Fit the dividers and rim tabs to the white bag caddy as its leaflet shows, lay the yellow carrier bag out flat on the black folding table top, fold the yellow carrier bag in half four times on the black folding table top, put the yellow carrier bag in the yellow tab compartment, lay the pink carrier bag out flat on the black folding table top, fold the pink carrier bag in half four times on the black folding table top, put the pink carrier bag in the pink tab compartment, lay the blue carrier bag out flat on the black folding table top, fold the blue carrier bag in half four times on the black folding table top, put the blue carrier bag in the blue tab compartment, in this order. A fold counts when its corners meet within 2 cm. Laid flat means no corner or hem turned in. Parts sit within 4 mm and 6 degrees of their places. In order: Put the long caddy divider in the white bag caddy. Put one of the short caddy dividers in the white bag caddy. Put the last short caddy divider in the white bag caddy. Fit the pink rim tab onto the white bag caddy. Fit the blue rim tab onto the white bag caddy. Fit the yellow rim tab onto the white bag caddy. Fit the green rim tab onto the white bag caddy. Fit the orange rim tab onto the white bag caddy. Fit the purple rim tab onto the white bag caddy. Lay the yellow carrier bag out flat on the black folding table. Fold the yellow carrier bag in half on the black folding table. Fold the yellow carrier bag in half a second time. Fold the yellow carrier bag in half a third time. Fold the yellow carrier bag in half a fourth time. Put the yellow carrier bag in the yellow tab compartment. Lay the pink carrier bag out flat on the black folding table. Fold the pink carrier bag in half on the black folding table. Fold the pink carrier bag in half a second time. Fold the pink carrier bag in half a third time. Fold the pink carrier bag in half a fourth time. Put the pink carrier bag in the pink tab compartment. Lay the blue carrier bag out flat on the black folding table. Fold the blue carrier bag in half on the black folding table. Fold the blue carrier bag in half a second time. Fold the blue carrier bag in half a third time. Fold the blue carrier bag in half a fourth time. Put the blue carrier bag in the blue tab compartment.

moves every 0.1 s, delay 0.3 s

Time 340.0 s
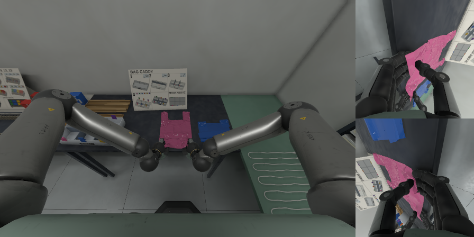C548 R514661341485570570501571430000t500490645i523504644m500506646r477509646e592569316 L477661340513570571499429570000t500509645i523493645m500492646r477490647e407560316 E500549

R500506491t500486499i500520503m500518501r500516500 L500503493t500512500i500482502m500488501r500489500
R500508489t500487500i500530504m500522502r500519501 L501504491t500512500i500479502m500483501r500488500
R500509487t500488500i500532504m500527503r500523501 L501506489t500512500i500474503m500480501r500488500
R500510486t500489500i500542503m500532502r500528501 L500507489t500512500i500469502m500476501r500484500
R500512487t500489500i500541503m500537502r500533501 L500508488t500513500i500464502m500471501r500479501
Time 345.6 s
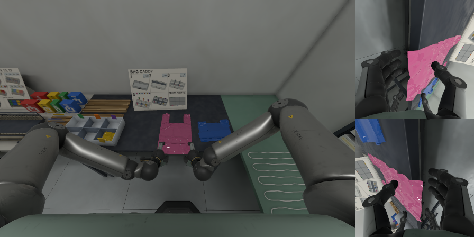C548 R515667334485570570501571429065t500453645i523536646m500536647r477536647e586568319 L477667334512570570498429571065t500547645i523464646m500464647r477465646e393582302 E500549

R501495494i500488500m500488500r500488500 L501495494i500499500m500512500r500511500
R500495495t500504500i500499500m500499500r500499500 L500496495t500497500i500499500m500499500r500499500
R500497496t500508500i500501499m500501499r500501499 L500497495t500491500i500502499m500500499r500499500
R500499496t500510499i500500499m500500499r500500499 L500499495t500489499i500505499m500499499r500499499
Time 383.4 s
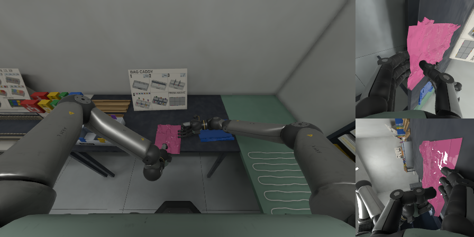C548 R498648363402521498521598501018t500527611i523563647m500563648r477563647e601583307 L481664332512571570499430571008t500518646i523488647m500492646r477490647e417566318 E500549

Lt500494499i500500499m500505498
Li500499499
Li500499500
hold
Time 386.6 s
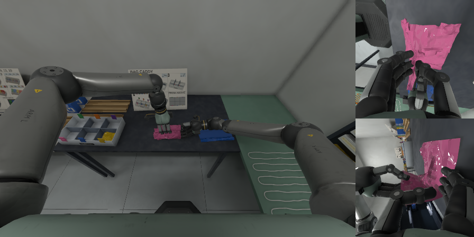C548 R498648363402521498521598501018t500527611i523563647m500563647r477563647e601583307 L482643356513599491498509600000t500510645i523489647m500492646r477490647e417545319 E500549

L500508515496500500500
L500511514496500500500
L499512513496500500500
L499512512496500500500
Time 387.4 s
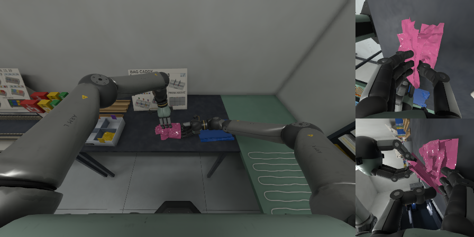C548 R498648363402521498521598501018t500527611i523563647m500563647r477563647e601583306 L482650370514596476498524597000t500510645i523489647m500492646r477490647e440551323 E500549

L499510504
L499510503
L499511502500500500500
L499509501
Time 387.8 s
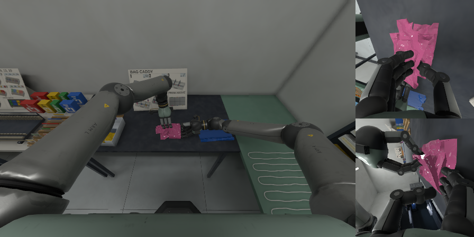C548 R498648363402521498521598501018t500527611i523563647m500563647r477563647e601583306 L482655373514596474498526597000t500510645i523489647m500492646r477490647e451558322 E500549

L499505499
L498501499500500500500
hold
L499499497
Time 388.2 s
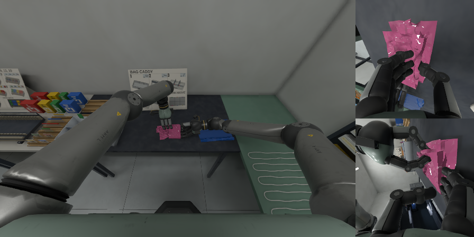C548 R498648363402520498520598501018t500527611i523563647m500563647r477563647e601583306 L482659375513596474498527596000t500510645i523489647m500492646r477490647e457563320 E500549

hold
hold
hold
hold
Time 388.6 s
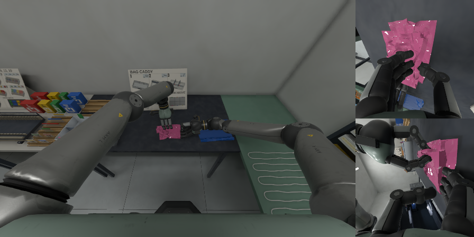C548 R498648363402520498520598501018t500527611i523563647m500563647r477563647e601583306 L482660375513596474498527596000t500510645i523489647m500492646r477490647e458564320 E500549

L498499497
L497499496
hold
hold
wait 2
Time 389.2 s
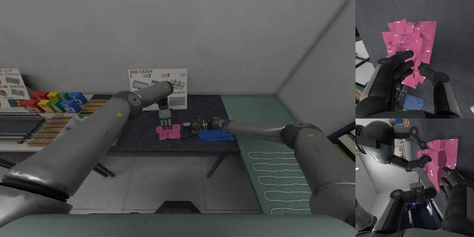C548 R498648363402520498520598501018t500527611i523563647m500563647r477563647e601583306 L481660375513596474498527596000t500510645i523489647m500492646r477490647e457564320 E500549

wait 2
L499497502501500501500t500504500m500496501r500499500
L499496507502500501500t500508500i500497500m500492501r500495500
L500496508503501502500t500513500i500493500m500487501r500492500e506500498
L499497507504501502500t500512500i500490500m500488500r500489500e501496501
L499498507505500502500t500512500i500488500m500489500r500488500e498495501
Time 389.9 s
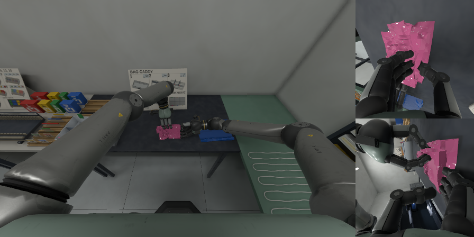C548 R498648363402521498520598501018t500527611i523563647m500563647r477563647e601583306 L481659375513596474498526596000t500510645i523489647m500492646r477490647e458564320 E500549

L499499508507500501500e497498501
L499501508508500502500e496498501
L498503507509500502500m500498500e490497502
L498504503509501502500e483494504
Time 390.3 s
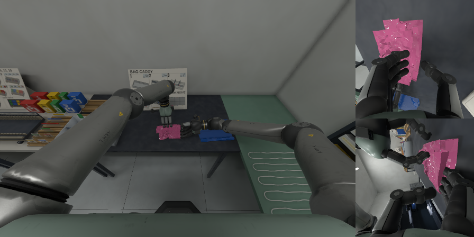C548 R498647363402520498520598501018t500527611i523563647m500563647r477563647e601583306 L481658380509598481498520598028t500524645i523478647m500478647r477478647e458561320 E500549

L498502501509501502500e477493503
L499502499509500501500
L499502498509500501500
L499503499509500501500
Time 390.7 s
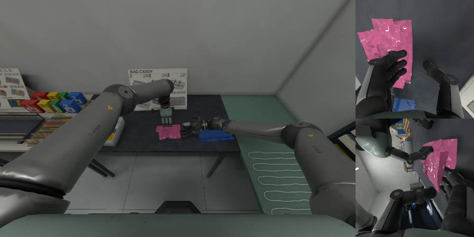C548 R498647363402520498520598501018t500527611i523563647m500563647r477563647e601583306 L481660384506600493498507600035t500527645i523475647m500475647r477475647e453559321 E500549

L500504498508500500500
L500503498505500500500
hold
R500501499499500500500 Li500499501
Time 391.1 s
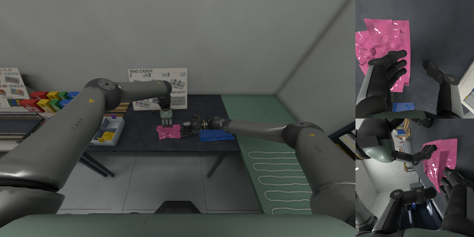C548 R498647363402521498521598501018t500527611i523563647m500563647r477563647e602582307 L481660384504600507498493600035t500527645i523475646m500475647r477475647e442555323 E500549

hold
Lm500499500
hold
L499496499
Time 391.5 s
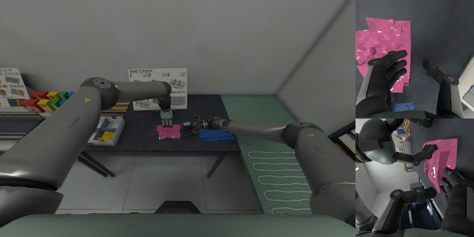C548 R498647363402520498520598501018t500527611i523564647m500563647r477563647e601582307 L481660384503599509498491600035t500527645i523475646m500475646r477475647e439554323 E500549

L500486499i500498502
L499482498501500500500i500499501
L497484496502500501500i500501500
L491490488502500502500i500501499
L483493478503500503500
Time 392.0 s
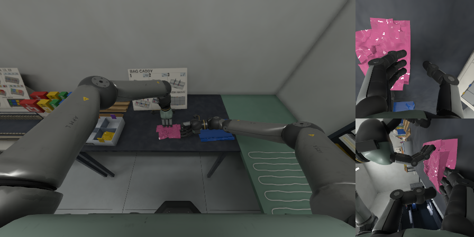C548 R498646363402520498520598501018t500527611i523563647m500563647r477563647e602582306 L481658384504599509498491600035t500527645i523474647m500474646r477475647e438552323 E500549

L476495469503499504500
L471495463503499505500
L474497465503500505500
L479497470503500504500
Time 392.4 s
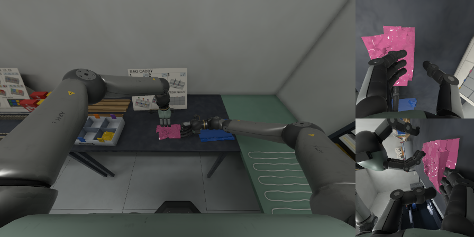C548 R498646363402520498520598501018t500527611i523563647m500563647r477563647e601582306 L477653379500599513499487599035t500527645i523475647m500474646r477475647e430547322 E500549

L487500480502499503500
L494504489
L498508495
L499512497
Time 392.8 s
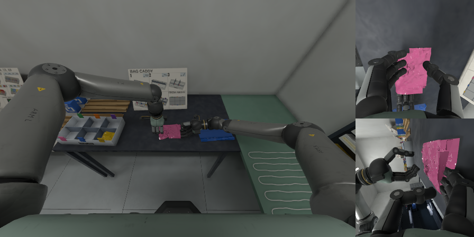C548 R498647363402520498520598501019t500527611i523564647m500563647r477564647e602582307 L467652365494598518499482598035t500527645i523474646m500474646r477475647e417542319 E500549

L500510498
hold
L500499499
hold
